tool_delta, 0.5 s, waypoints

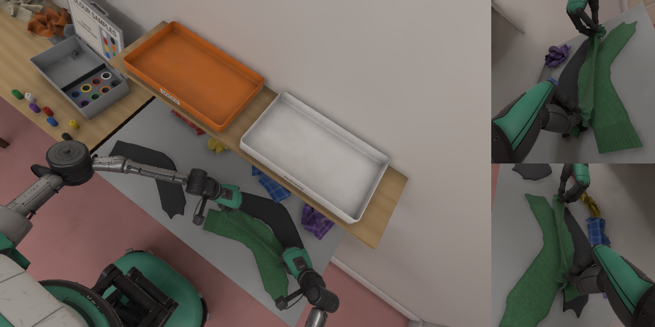R 234 911 46, 1 100 0, -29 0 96, 0, tips 12 45 123, 21 45 124, 4 52 126, -12 47 121, -28 49 109. L 45 912 224, 0 100 -1, -100 0 7, 0, tips 15 -37 125, 22 -51 126, 3 -48 125, -12 -47 122, -28 -49 109. Base. Camera 978, 10 91 40, 99 -11 0

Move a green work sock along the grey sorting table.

R540470532500500500500t509538475i497479488m501485492r500500500l500500500 L536522532500500500500t506456473i496527486m503511493r500499500l500500500 B500500500
